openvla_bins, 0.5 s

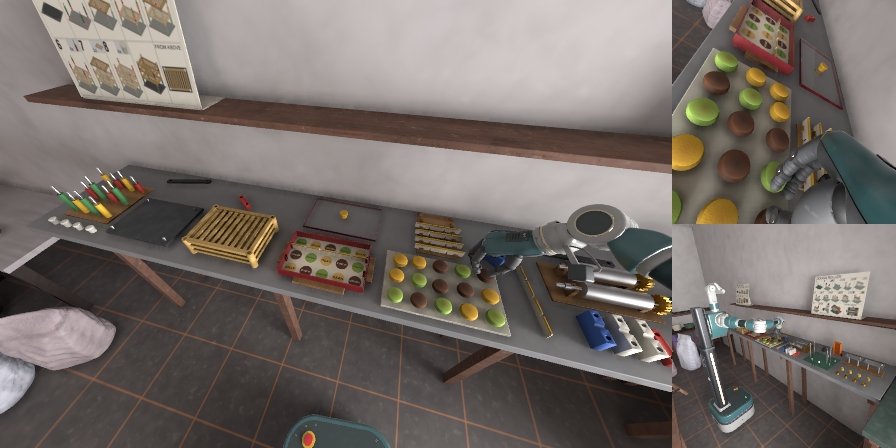R 372 114 563, 3 71 71, -83 -37 41, 13, tips 15 33 124, 23 61 125, 6 60 125, -10 40 66, -21 39 60. Base. Head 9 46. Camera 542, 0 -70 -72

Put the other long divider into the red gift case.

210 145 119 122 83 77 33 128 128 128 128 128 128 128 128 128 128 128 128 128 128 128 128 128 128 128 128
